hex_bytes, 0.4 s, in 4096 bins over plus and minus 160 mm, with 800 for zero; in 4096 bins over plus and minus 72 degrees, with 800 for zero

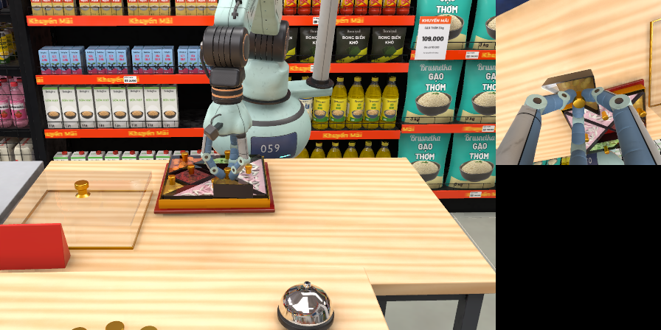R -37 449 988, 1 100 -1, -68 1 73, 8, tips 0 -12 146, 12 7 146, -10 5 146. Base. Camera 1414, 0 40 92, 100 0 0

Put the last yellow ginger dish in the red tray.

4EFC537DF7F37FD5B5FFF800800800800800800800800800800800800
